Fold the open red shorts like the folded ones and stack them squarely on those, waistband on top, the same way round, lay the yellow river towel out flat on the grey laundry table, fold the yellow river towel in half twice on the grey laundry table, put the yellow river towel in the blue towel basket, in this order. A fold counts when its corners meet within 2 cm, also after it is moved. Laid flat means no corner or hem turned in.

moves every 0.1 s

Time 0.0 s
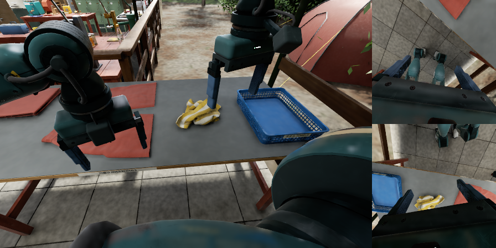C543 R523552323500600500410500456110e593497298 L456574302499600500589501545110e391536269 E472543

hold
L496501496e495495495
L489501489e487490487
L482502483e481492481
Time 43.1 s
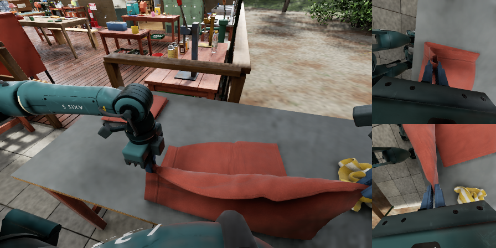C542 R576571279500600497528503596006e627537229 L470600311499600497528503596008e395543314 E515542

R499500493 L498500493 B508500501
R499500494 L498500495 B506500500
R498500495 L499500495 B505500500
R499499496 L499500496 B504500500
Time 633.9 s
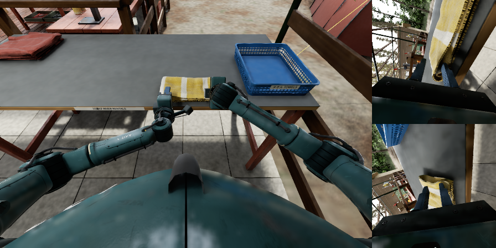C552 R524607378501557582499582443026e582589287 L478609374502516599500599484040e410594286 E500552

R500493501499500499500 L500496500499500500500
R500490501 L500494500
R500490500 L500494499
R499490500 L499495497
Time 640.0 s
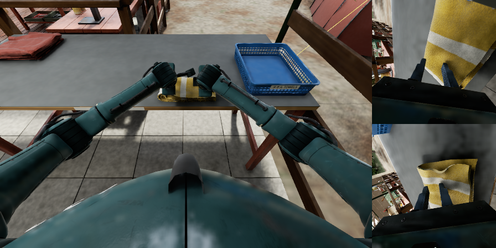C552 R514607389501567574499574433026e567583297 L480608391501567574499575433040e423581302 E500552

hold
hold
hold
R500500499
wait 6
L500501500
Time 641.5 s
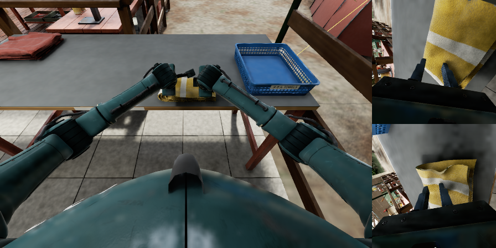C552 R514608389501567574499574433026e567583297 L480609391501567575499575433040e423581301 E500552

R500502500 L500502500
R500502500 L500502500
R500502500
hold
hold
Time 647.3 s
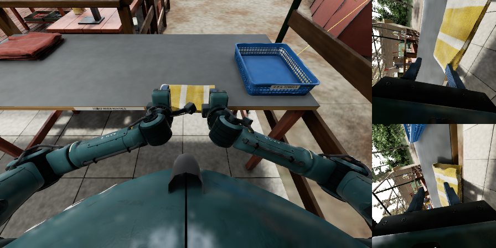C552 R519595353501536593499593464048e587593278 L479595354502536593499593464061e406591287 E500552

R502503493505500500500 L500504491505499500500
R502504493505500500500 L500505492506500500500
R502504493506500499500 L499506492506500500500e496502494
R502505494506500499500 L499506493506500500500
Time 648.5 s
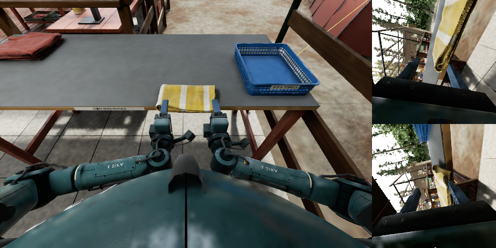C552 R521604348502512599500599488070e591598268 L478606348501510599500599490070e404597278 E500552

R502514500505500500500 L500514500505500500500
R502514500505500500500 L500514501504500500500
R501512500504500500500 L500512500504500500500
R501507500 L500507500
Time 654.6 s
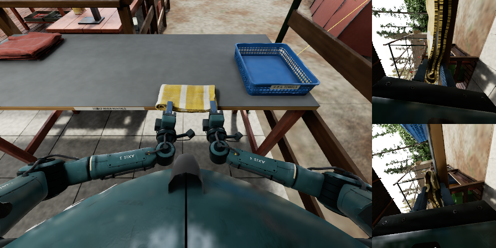C552 R522613362502504600500600496031e586598272 L479614361502503600478597497031e409596283 E500552

hold
R500501499500500499489 L499501500500500500490
R500502499 L499502500
R500503499 L498503500
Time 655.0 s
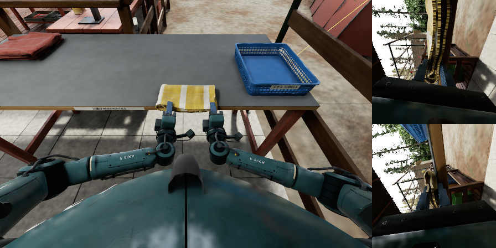C552 R522614362502504600501600496020e586598272 L479615361502503600478597497031e409596282 E500552

R499502500501500500500 L499503500499500501500
R499501500
R500501500 L500501501
L500500501500500500497
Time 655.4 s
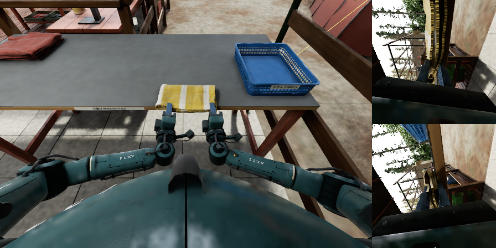C552 R522614362502503600500600497020e586598271 L479616361502504600477597496019e409596282 E500552

hold
hold
hold
R500501500500500500490 L499501500501500500491
R500501500499500500490 L499502499501500500491
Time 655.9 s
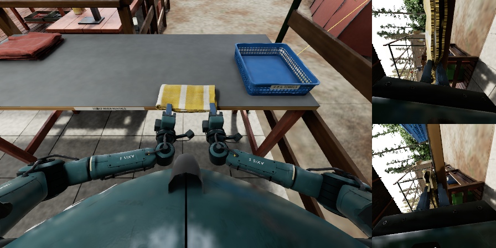C552 R522614362502503600500600497019e586599271 L479615361502504600477597497012e409596282 E500552

R500502501499499500490 L499503499500500500494
R500502501500499501494 L499503500500500499494
R501501500500500501494 L499503500500500499495
R501501500500501500495 L499502500500500500495
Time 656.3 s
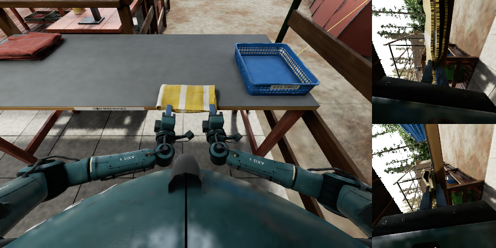C552 R522615362501504600499600496010e586598271 L479616361502503600478598497010e409596282 E500552

R501501500500500499495 L499501500500500501495
R500501500500500500495
hold
hold
hold
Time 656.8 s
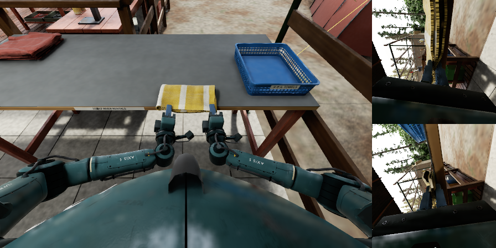C552 R522615362501503600499600497010e586599271 L479616361502503600477597498010e409596282 E500552

R500498500499500499500 L499499500498500499500
R500496500497500499500 L500496500497500498500
R500494501497500500500 L500495500497499498500
R500493501497500500500 L500494500497499498500
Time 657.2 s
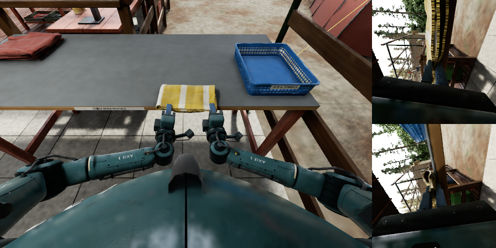C552 R522613362501507600500600493010e587598272 L479615361502506600479598495009e408596282 E500552

R500493500497500500500 L500493500497500497500
R500493500497500500500 L500493500497500497500
R500493500497500500500 L500493500496499497500e498495504
R500493501496500500500 L500493501496499497500
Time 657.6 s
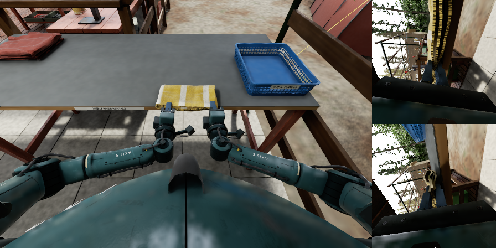C552 R522611362501511599500599489010e588597272 L479613361502510599483598490009e407595283 E500552

R500493501495501500500 L500492501495499497500
R500493501495501500500 L500493500495499497500
R500493501495500500500 L500493500495499497500
R500493501494500500500 L500494501494499497500
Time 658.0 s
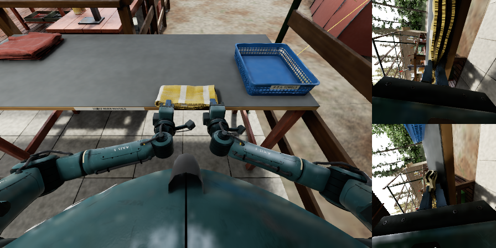C552 R522608362502518598501598482010e588595274 L479609361501518598487598482009e407594284 E500552

R500493501494500501500 L500493501493500498500
R500493502493500501500e502493509 L500493501493500498500
R500494502493500500500e501492510 L500493502494499498500
R500494503493501500500 L500494503493499497500
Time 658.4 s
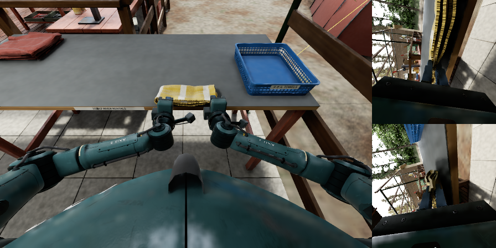C552 R522605363501527596500596473010e589593277 L479606362501527596490596473009e407592286 E500552

R500494503493501500500 L500493503493499497500
R500493503492500500500 L500493502493499497500
R501493503492500500500 L501493503492499498500
R501493503492500500500 L501493503492500498500
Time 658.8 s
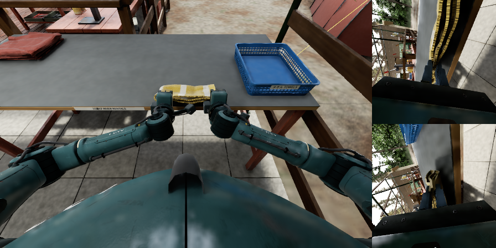C552 R522602364502537593500593463010e588590281 L479604363501537593494593463009e408590288 E500552

R500493503492500500500 L500492504492500498500
R500492503492500500500 L499493503492499498500
R500492504492501500500 L500492504492499498500
R500492505492501501500 L500492504492500499500
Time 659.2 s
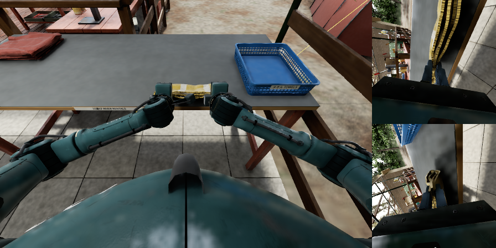C552 R522599366502547588500588453010e587587285 L479600365501548588496588452009e409588292 E500552

R499493505491500501500 L500492505491500499500
R500492505491500500500 L500492505491499499500
R501493506491500500500 L500492506492499499500
R500492507492500500500 L500492507492500499500
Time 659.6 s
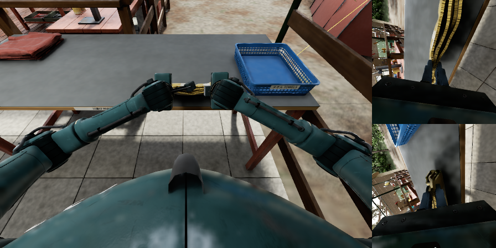C552 R522596368502558581499581442010e585584289 L479597367501558582498582442009e411584295 E500552

R500492507492500500500 L501492506491500500500
R500492506491500500500 L500492506491499500500
R500492507491500500500 L500492507492500499500
R499492507492500500500 L500492507492500499500
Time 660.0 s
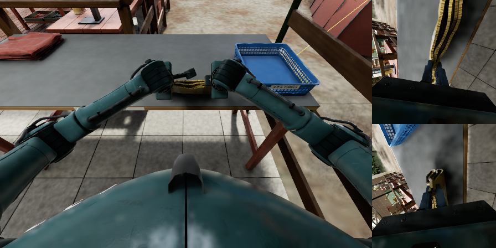C552 R522592371501567574500574433010e582580294 L479594370501567574498574433009e414581299 E500552

R500492507492501500500 L500491507492500499500
R501491506492501500500 L500491506492499499500
R500491506492500500500 L500491507492500500500
R500492507492500500500 L500492507492500500500
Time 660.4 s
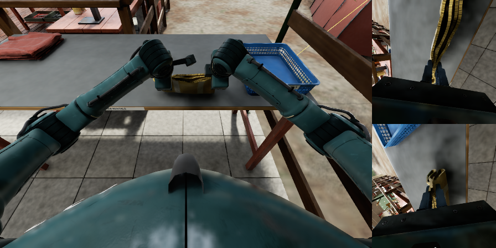C552 R522589373502574567499567426010e579576298 L479590372501574567499567426009e417576303 E500552

R500492508492500500500 L500492507492500500500
R500492507493500500500 L500491507493500500500
R500491507493500500500 L500491508493500500500
R500491507493500500500 L500492508493500500500
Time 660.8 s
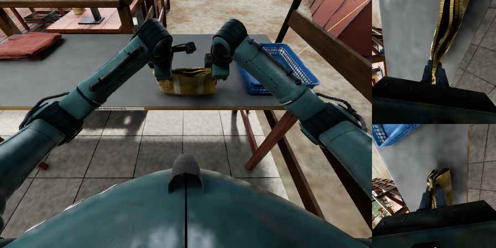C552 R522585376502581559499559419010e575571302 L479587376501581559499559419009e421571307 E500552

R500492507493500501500 L500492507493500500500
R500492506493500500500 L500491506493500500500
R500491506494500500500 L500490505494500500500
R499491504494500500500 L500491504494500500500
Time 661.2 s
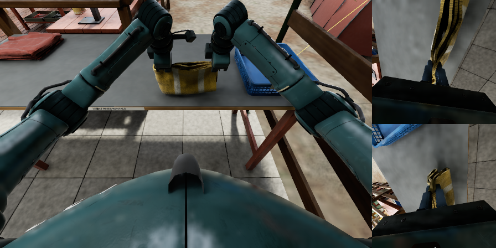C552 R522582379501586550499550414010e571566306 L479583379500587550499550413009e425566310 E500552

R500490503494501500500 L501490504494500500500
R500489503495500500500 L500490503495500500500
R500489502495500500500 L500489502496500500500
R500488502496500500500 L500488502496500500500
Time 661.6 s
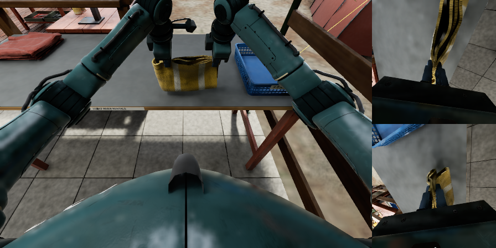C552 R522577381501590543499543410010e568561308 L479578380500590543499543410009e428561312 E500552

R500488501496500500500 L501487502496500500500
R500488501497500500500 L501488502496500500500
R500489501497500500500 L500489501497501500500
R500490501497500500500 L500490501497501500500
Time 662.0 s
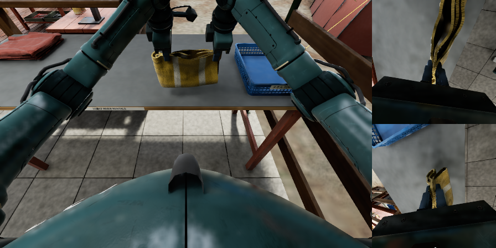C552 R522572381501592539499539408010e566557310 L479573381500592539499539408009e431556313 E500552

R500493500 L500494500498500500500
L500497500
hold
hold
